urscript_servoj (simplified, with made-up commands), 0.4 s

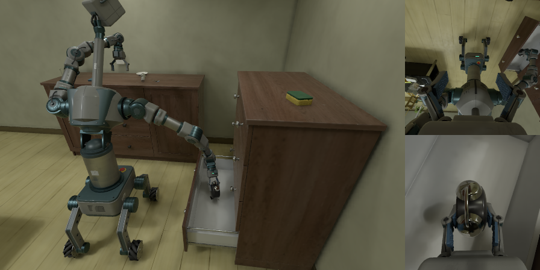R joints 29 65 -51 56 -108 62 -28, 151 -669 207, -57 -15 -81, -32 94 6, 50. L joints 170 1 -124 49 -23 115 -137, 567 30 942, -31 0 -95, 0 -100 0, 96. Torso joints 9. Base. Camera -880 -632 1240, 87 4 -50, 4 -100 -1
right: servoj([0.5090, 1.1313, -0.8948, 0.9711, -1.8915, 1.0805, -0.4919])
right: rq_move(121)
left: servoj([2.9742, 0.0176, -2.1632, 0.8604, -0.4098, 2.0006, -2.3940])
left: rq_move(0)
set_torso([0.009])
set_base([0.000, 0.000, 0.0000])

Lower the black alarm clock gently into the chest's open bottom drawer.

right: servoj([0.5717, 1.0208, -0.9046, 0.7955, -1.9221, 1.0610, -0.5691])
right: rq_move(154)
left: servoj([2.9712, 0.0131, -2.1636, 0.8548, -0.4100, 2.0026, -2.3941])
set_base([0.000, 0.000, 0.0001])
